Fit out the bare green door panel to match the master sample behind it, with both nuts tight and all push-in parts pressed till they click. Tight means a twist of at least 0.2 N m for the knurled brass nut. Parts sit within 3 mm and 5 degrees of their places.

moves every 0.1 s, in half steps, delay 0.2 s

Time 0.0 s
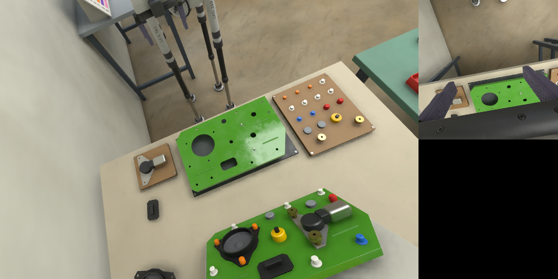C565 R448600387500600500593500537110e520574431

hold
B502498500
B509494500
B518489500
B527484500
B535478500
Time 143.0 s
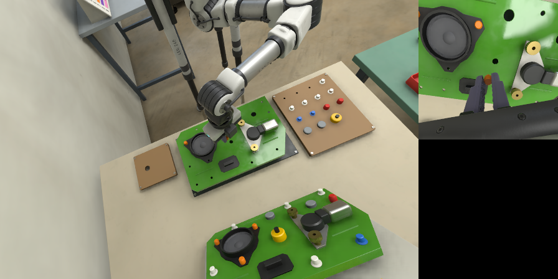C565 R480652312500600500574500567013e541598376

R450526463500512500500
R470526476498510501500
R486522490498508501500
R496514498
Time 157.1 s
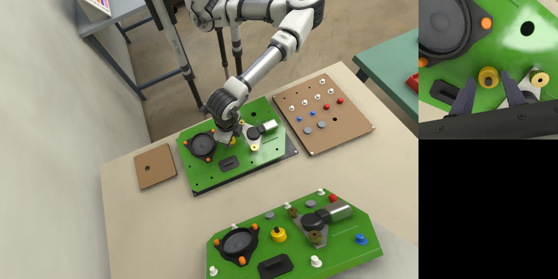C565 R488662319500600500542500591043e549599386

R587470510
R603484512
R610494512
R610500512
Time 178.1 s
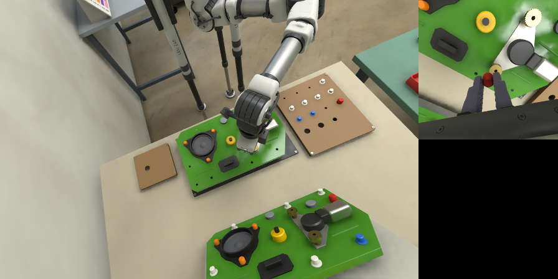C565 R503653305500600500542500591018e547596384

R410510446
R414514448
R427516457
R442518466
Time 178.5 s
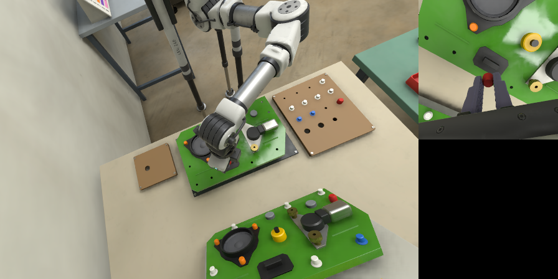C565 R483655294500600500542500591018e534597369

R464520478
R481518489
R492510495
hold
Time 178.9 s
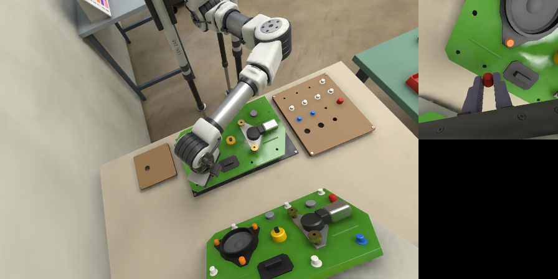C565 R470659286500600500542500591018e523600359

hold
R498512501
R495524503
R495528503
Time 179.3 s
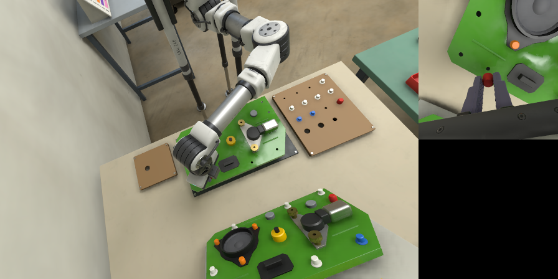C565 R469660286500600500542500591018e522601359

R498524501
R500524500
R500526500
R499526498
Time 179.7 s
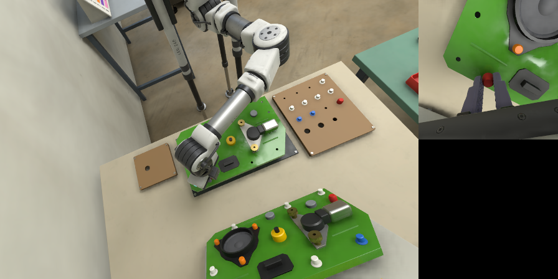C565 R468666286500600500542500591018e523604359

R499524498
R500524500
R500522500
R500510500
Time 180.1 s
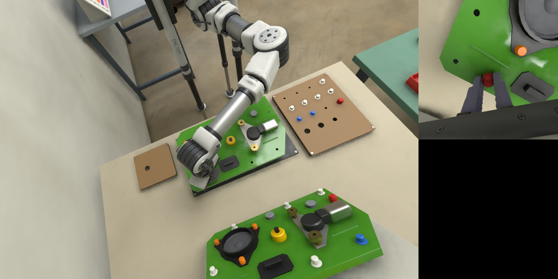C565 R468668286500600499542501591018e523605358

R500498500
R500494500
hold
hold
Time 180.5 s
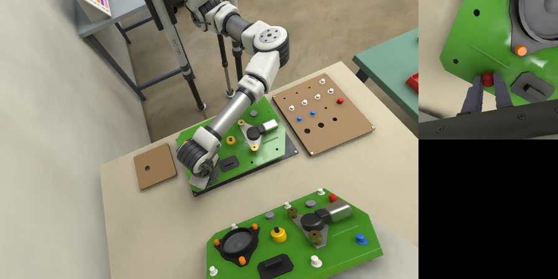C565 R468668286500600499542501591019e523604359

R500498500500500500500
hold
hold
hold
R500500500
hold
hold
hold
R500500500500500500510
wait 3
R500494500500500500503
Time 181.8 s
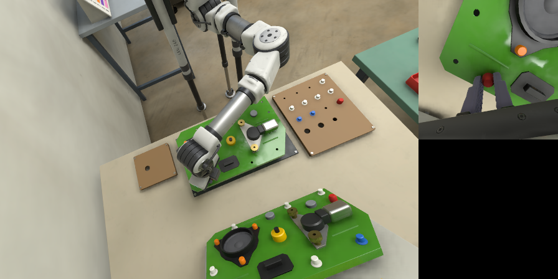C565 R468668286500600499542501591019e523604359

R500476500
R508456505
R536452519
R566458536
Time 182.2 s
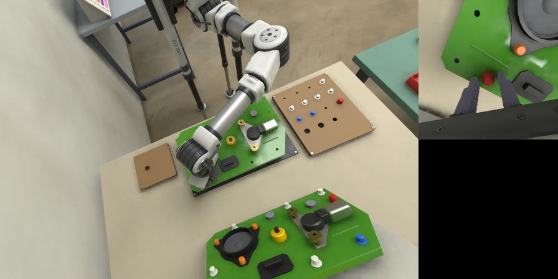C565 R468666286500600499542501591032e523603359

R586472549
R595484555
R596492557
R596494557
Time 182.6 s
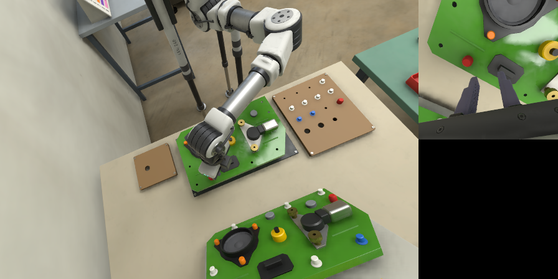C565 R481657293500600499542501591032e533598368

R598498556
R598500556
R598500556
R598502556
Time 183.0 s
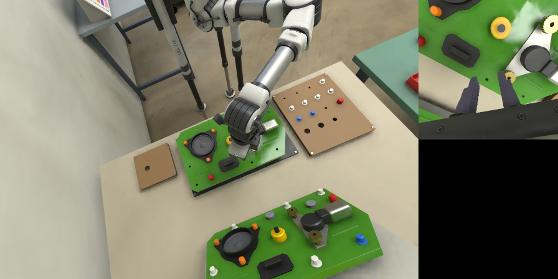C565 R505656306500600499542501591032e550597389

R598504556
R598506556
R598506556
R598506556
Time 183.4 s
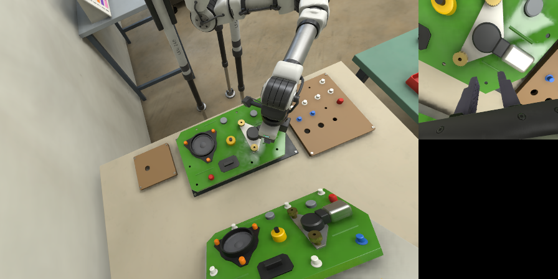C565 R526656319500600499542501591032e559598406

R597508554
R597510554
R597512554
R598512556
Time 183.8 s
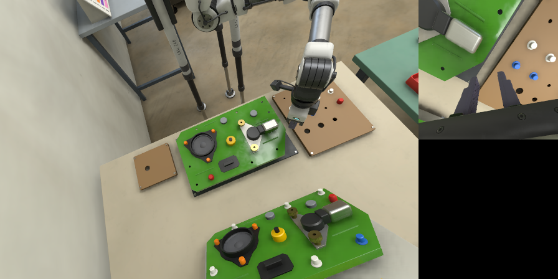C565 R545658329500600499542501591032e562600419

R598514556
R598516553
R596520553
R590522551
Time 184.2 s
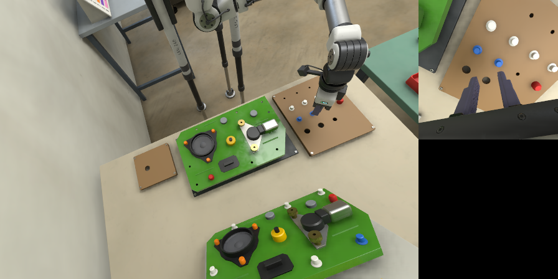C565 R567660341499600499542501591032e564603432

R579526545
R562526534
R540526522
R519520511
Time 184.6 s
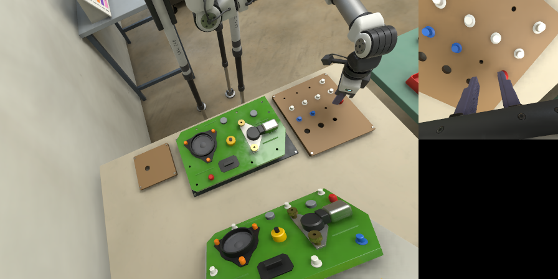C565 R588666353499600500542501591032e564607441

R508510505
hold
hold
R500504500
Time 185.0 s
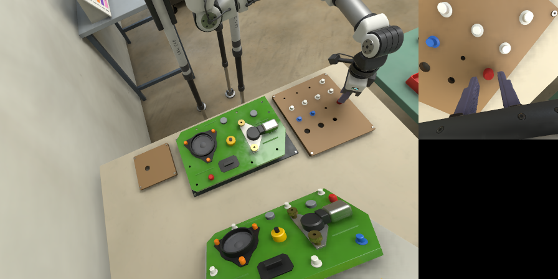C565 R592669355499600500542500591032e564608441

R501518497
R501532497
R501532497
R501522497500500500468
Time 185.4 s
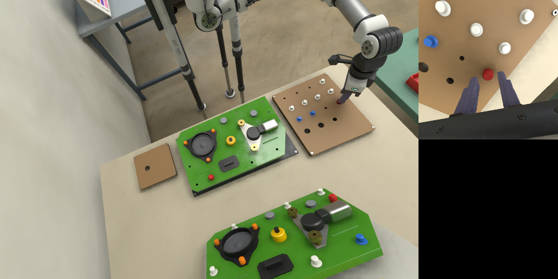C565 R592672355500600500542500591032e565610441

R500512500
hold
hold
R500500500
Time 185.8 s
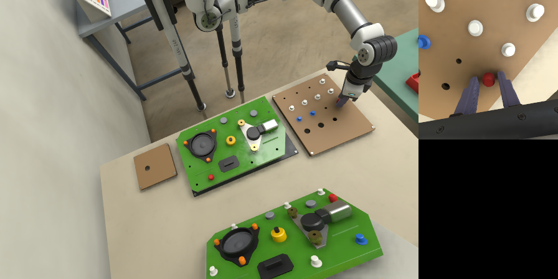C565 R592676355500600500542500591032e565612441

hold
hold
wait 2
R500480500
R494460499
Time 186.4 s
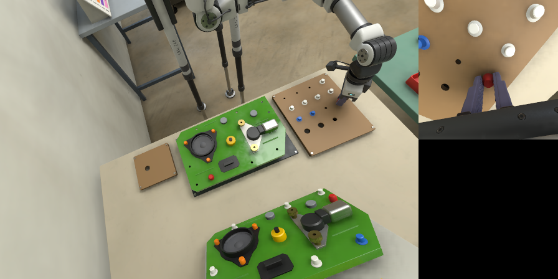C565 R592676355500600500542500591018e565612441

R466448496
R434448493
R409458492
R395468489
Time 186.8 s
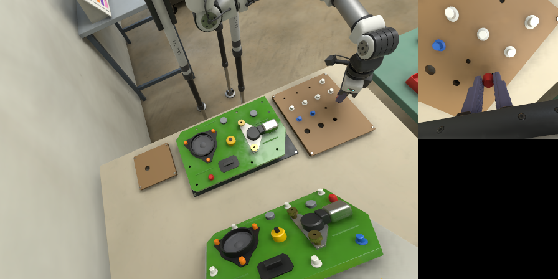C565 R585666354500600500542500591018e564606442

R390476488
R387478487
R387482487
R387486487
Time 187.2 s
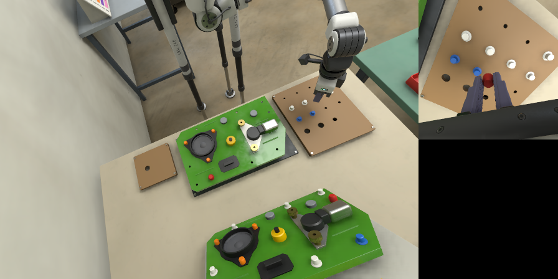C565 R562660351500600500542500591018e563601442

R389490486
R391494487
R405500490
R422506490501500502500
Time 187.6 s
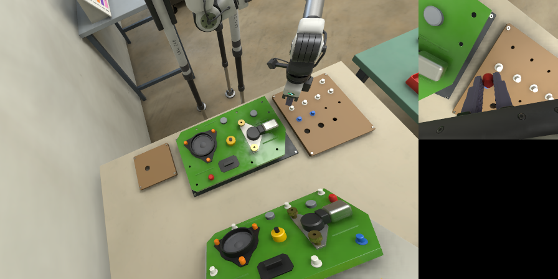C565 R540658349500600500542500591018e563598438

R448510493
R472514497
hold
R497502499
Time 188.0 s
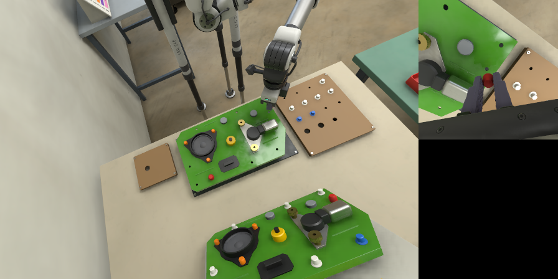C565 R526659347500600500542500591018e563597430

R500500500
hold
R502502499
R503512498
R503522498
R503526498
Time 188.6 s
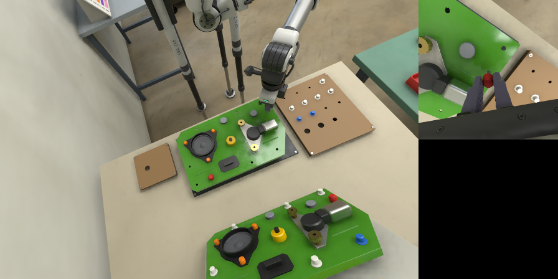C565 R525661347500600500542500591018e563598429

R502524499
R500524500
R500524500
R500522500
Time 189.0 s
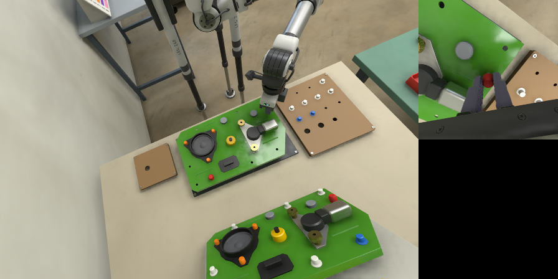C565 R526666347500600500542500591018e563600429

R500520500
R500520500
R500518500
R500508500
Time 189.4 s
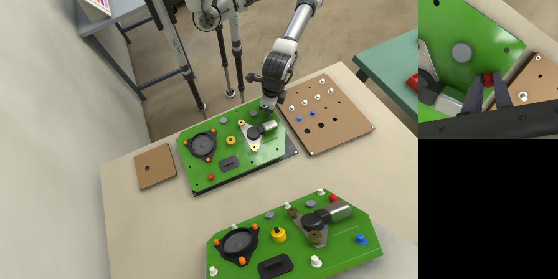C565 R526668347500600500542500591019e563601429

R500498500
R500496500
hold
hold
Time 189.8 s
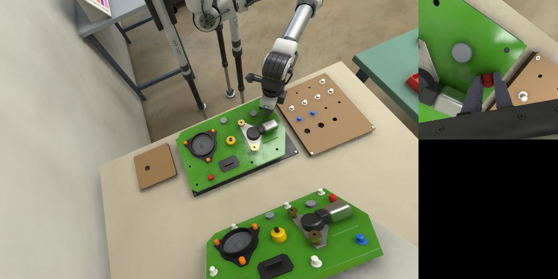C565 R526668347500600500542500591019e563601429

R500500500
hold
hold
hold
R500500500500500500510
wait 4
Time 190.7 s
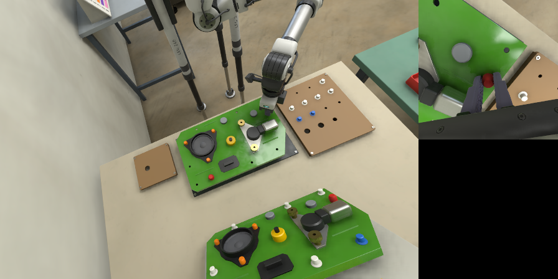C565 R526668347500600500542500591024e563601429

hold
R500492500
R500472500
R515460497
R547466489
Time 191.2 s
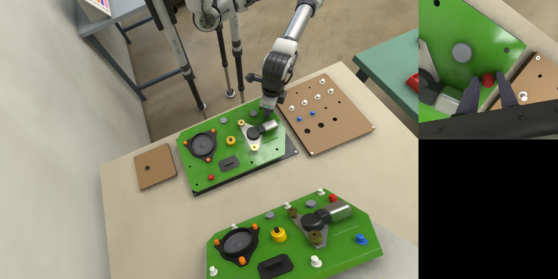C565 R526667347500600500542500591029e563600429

R576484482500500500496
R593510478
R594528480
R579536482
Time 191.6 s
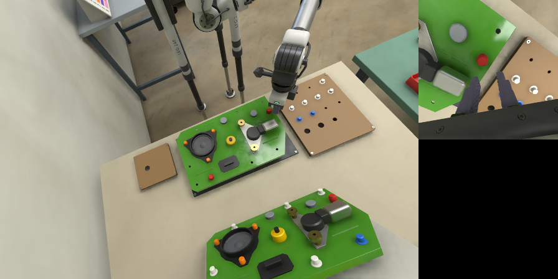C565 R537661344500600500542500591026e563600431

R558536487
R535528492
R517518496
R504510500
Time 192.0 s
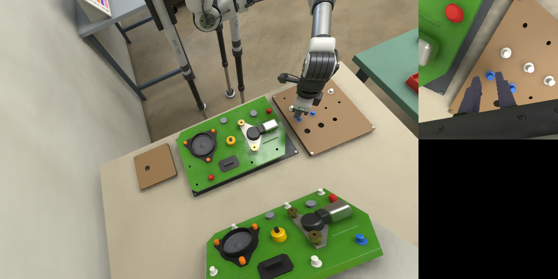C565 R553669341499600500542500591025e564605430

hold
R500500500
hold
R500504500
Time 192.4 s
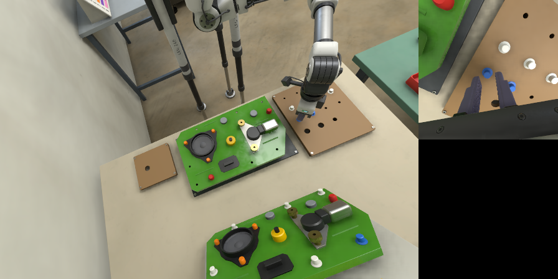C565 R554670341500600500542500591025e564605430

R499518498
R498526497
R499524498
R500518500500500500475
R500510500
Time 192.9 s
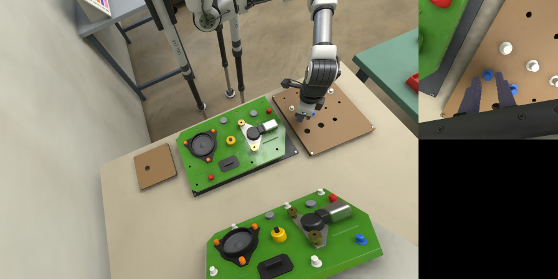C565 R554674340500600500542500591025e564607430

hold
hold
R500500500
hold
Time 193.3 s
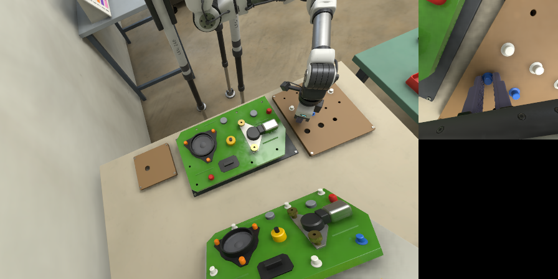C565 R554676340500600500542500591012e564608429

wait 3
R500482500
R497460499
R488436493
R476422485
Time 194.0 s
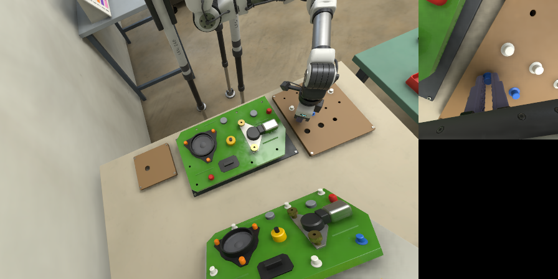C565 R554673340500600500542500591012e564606430

R453426471
R432440458
R420454449
R415466445
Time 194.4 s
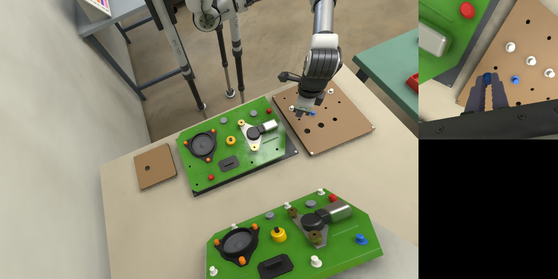C565 R548660337500600500542500591012e563600426

R412476445
R410482446
R409488444
R408492442
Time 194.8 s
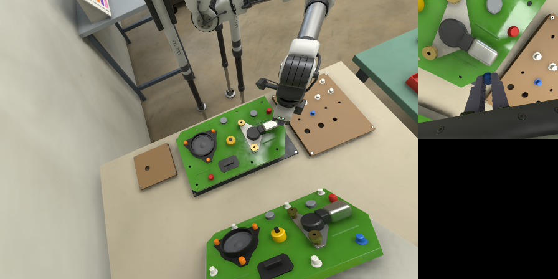C565 R527651324500600500542500591012e557594407

R408494442
R409498444
R409502444
R410504441
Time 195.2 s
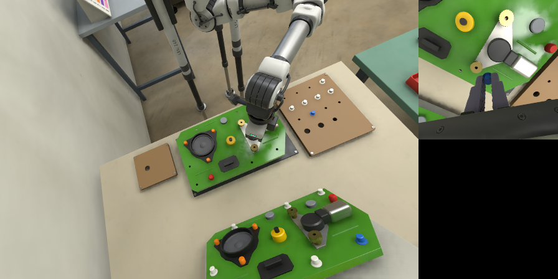C565 R507649312500600500542500591012e549592389

R410506441
R408510442
R408512442
R411514443
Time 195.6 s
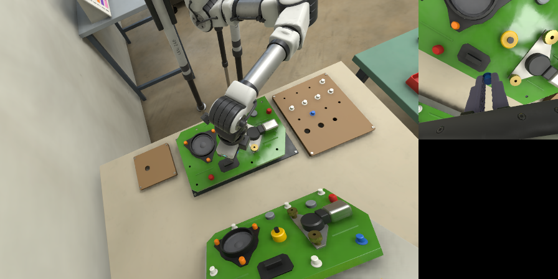C565 R487650299500600500542500591012e536593372

R412518445
R416522447
R428524454
R443524463
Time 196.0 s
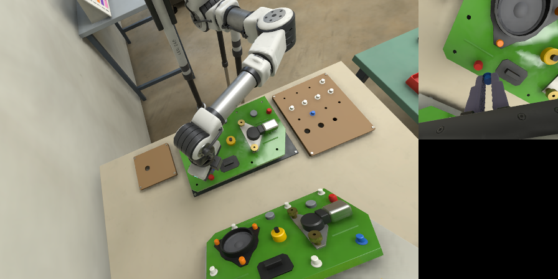C565 R467654287500600500542500591012e519597358

R463522476
R481520489
R492512495
hold
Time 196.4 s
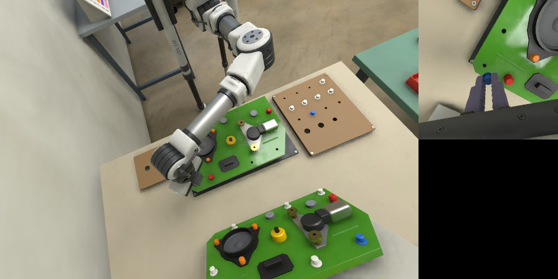C565 R456659281500600500542500591012e510600353

hold
hold
R498512501
R497524502
R497528502
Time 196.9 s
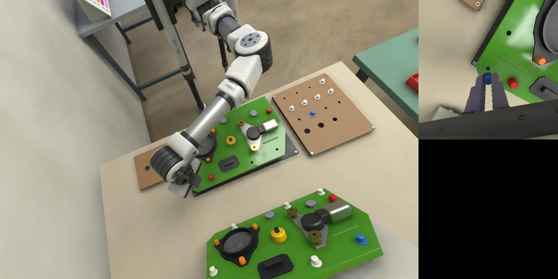C565 R456660280500600500542500591012e510601353

R498526501
R500526500
R500528500
R500528500
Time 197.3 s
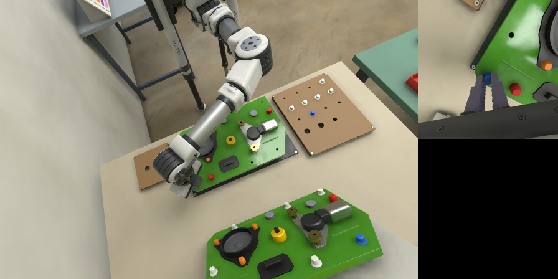C565 R455666281500600500542500591012e511604352

R502526499
R502526499
R502524499
R502512499
